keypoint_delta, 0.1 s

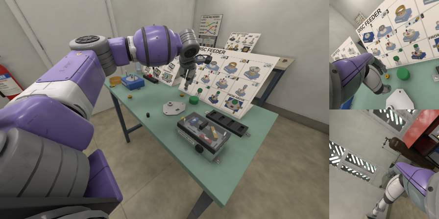R 453 -120 -91, 55 -5 83, 83 11 -54, 96, tips 15 -12 123, 21 106 124, 4 106 125, -13 107 122. L 120 247 538, -6 100 7, -39 4 -92, 39, tips 15 -20 124, 23 -74 126, 7 -74 125, -10 -40 66. Base. Head 49 37. Camera 376, 0 61 79, 100 0 0

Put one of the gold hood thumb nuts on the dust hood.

R500500500 L493501555531500482483500500t500500500i500500500m500499500r500500500 B500500500
